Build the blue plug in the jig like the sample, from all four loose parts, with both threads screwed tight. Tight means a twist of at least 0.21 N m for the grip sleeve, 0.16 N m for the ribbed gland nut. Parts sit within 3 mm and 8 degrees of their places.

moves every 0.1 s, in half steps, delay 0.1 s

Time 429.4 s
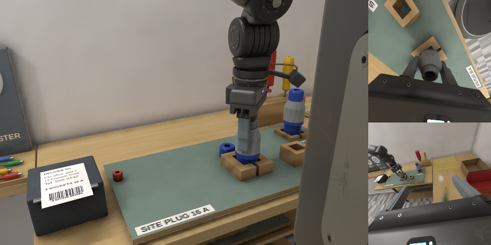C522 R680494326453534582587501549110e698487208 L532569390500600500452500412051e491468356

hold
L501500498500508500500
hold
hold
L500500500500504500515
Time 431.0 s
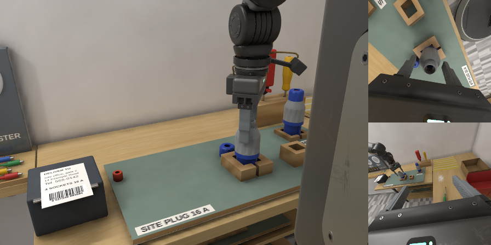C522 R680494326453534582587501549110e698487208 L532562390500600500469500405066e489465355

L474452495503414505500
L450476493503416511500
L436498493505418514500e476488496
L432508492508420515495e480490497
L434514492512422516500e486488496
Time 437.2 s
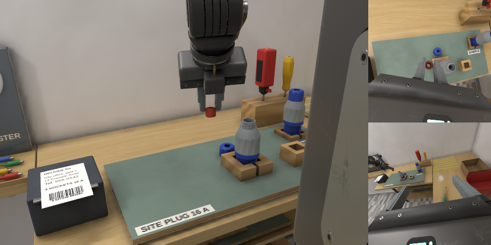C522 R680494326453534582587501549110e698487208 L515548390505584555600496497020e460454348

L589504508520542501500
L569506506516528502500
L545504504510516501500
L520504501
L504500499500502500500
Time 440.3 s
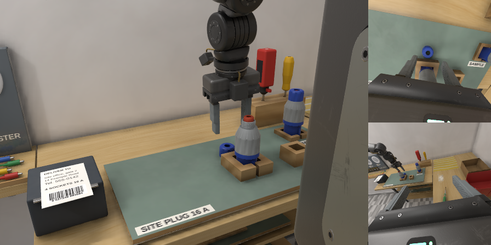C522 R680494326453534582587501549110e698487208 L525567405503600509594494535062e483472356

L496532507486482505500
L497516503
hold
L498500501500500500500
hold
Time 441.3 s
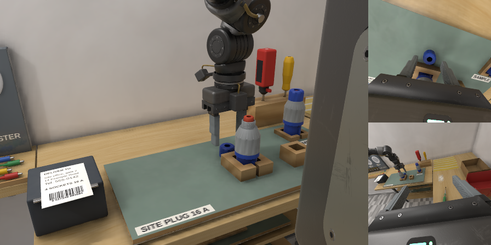C522 R680494326453534582587501549110e698487208 L524575406500600500589500545059e495481356

L500536500
L500524500500500500500
L500510500
hold
hold
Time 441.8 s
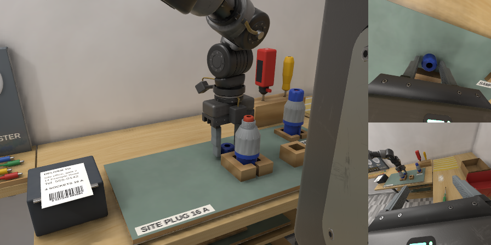C522 R680494326453534582587501549110e698487208 L524582406500600500589500545049e497487356

L498500499500500500479
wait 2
L500500500
hold
L500500500500500500492
hold
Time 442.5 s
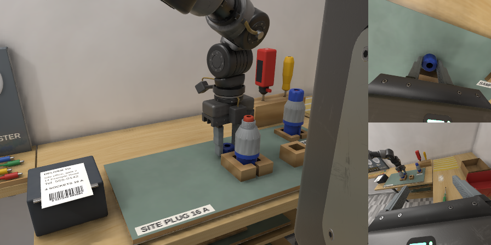C522 R680494326453534582587501549110e698487208 L524582406500600500589500545036e497487356

hold
L500486500
L500470500500498500500
L500450500500490500500
L500440500500478500500
L501440498500454500500
L499448498500430500500
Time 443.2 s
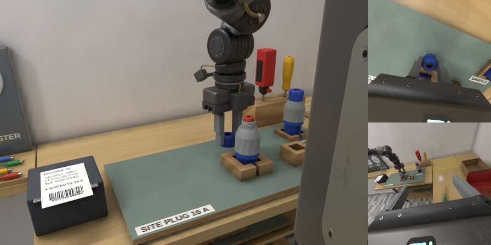C522 R680494326453534582587501549110e698487208 L524573406500600500585500552036e495481356

L502456494498416499500
L502460494498412499500e494478498
L502466494500412500500e494466498
L504466493500412500500e492464498
L505468489500414500500e492472498
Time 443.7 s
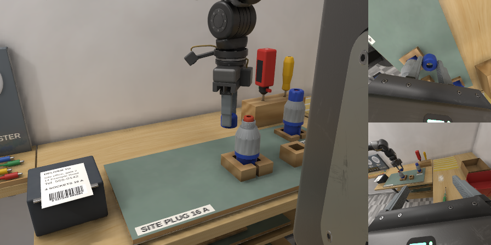C522 R680494326453534582587501549110e698487208 L524562405500600500529500596036e492474356

L506472487498414499500e497472497
L508470488500412500500e495468496
L507474483500412500500e495470496
L509474482500414500500e488478497
L510476480498412499500e491478495
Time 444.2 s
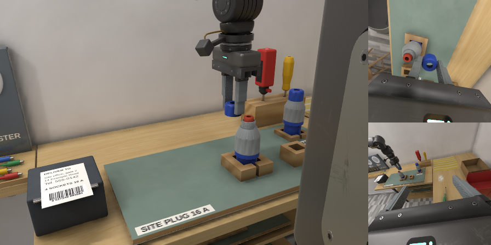C522 R680494326453534582587501549110e698487208 L526554402500600500452499588036e490466355

L513480475498410499500e489478495
L514482471500412500500e489476495
L517486467500418500500e486484496
L518494465500426500500e486498498
L514502471500444500500e487508501
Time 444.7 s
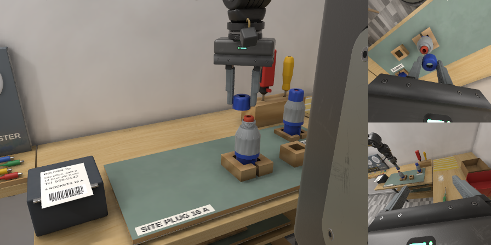C522 R680494326453534582587501549110e698487208 L530549395500600500404500529036e487461354

L508504479498464499500e492504500
L505504491e494506500
L503502497500496500500e498502499
L500500500
L500498500500500500500
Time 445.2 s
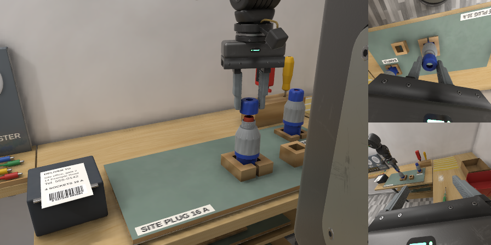C522 R680494326453534582587501549110e698487208 L532549390500600500400500500036e486462355

hold
L500502500500498500500
L501508498500492500500
L501516498500486500500
L501520498500490500500
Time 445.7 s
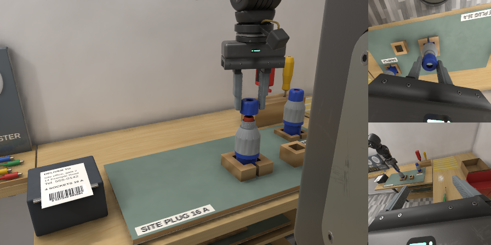C522 R680494326453534582587501549110e698487208 L532550390500600500400500497036e486463355

L500524500
L500524500
L498522499500508500500
L498512499500548500500
L498504499500592500500e505480497
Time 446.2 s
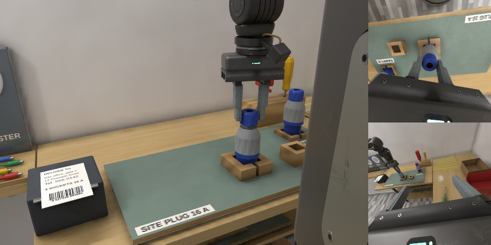C522 R680494326453534582587501549110e698487208 L532555390500600500400500495036e486467355

L500504500500616500500
L500504500500622500500
L500504500500622500500e512472495
L500504500500624500500
L500504500500622500500
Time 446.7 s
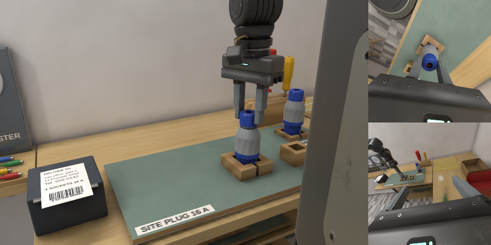C522 R680494326453534582587501549110e698487208 L532556390500600500439500579036e488461354

L500504500500620500500
L500504500500624500500e507492498
L500504500500622500500e502502501
L500504500500622500500e498506501
L500504500500622500500e498506501
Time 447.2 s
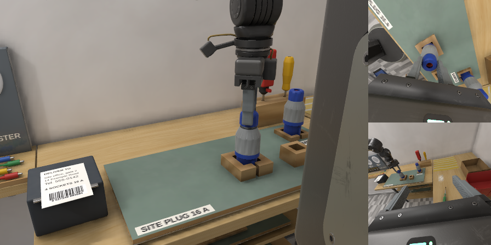C522 R680494326453534582587501549110e698487208 L532556390500600500543500590036e490457353

L500504500500622500500e496506501
L500504500500622500500
L500504500500622500500e500500500
L500504500502622501500e496504501
L500504500500622500500e498506501
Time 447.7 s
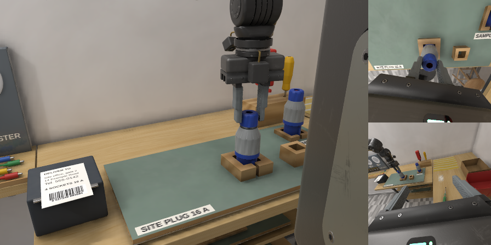C522 R680494326453534582587501549110e698487208 L532556390500600500600500502036e491457354

L500504500500620500500e500502500
L500504500500622500500e498500499
L500504500500624500500e500500500
L500504500500624500500e500500500
L500504500500622500500e499506502
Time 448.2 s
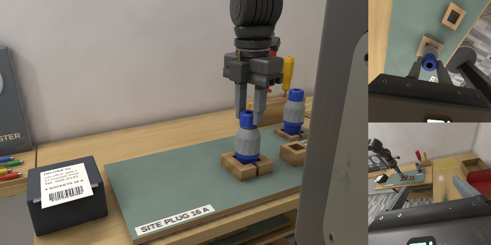C522 R680494326453534582587501549110e698487208 L532556390500600500548500412036e490457353

L500504500500622500500e499506502
L500504500500622500500e502500501
L500504500500622500500
L500504500500616500500
L500504500500574500500
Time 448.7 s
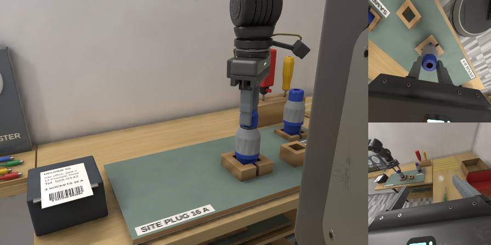C522 R680494326453534582587501549110e698487208 L532556390500600500443500418036e491456353

L500504500500528500500
hold
hold
L500504500500500500510
hold
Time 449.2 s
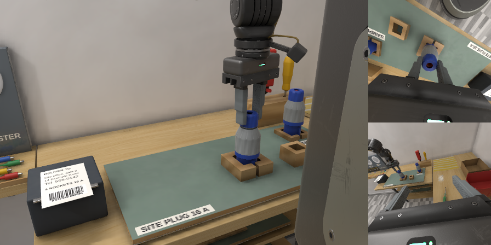C522 R680494326453534582587501549110e698487208 L532556390500600500419500441036e492454353

hold
hold
L500500500500490500500
L500498500500450500500
L498498499500406500500
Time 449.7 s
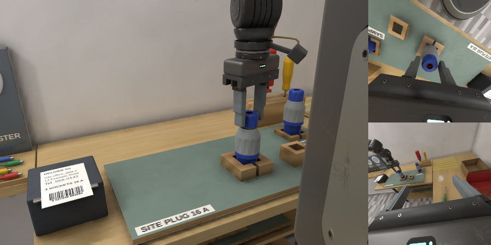C522 R680494326453534582587501549110e698487208 L532557390500600500423500436046e492454353

L498500499500382500500
L498502499500378500500
L500502500500380500500
L500500500500378500500
L500498500500378500500
